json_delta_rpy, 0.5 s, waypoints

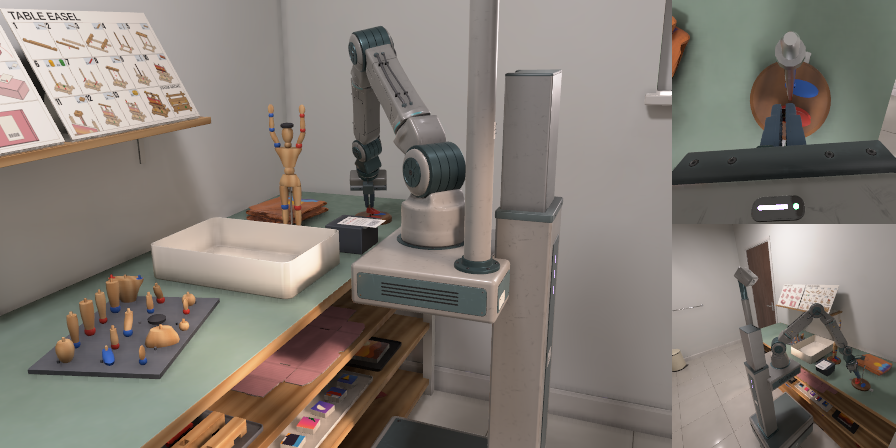R 415 -472 64, 17 -46 -87, -94 -35 0, 4. Base. Camera -361 1367 564, 42 -86 -27, -90 -43 -3

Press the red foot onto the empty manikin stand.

{"arm": {"position": {"x": -0.2, "y": -4.5, "z": -7.3}, "rotation": {"roll": 0.0, "pitch": 0.0, "yaw": 0.5}, "grip": 0.00}}
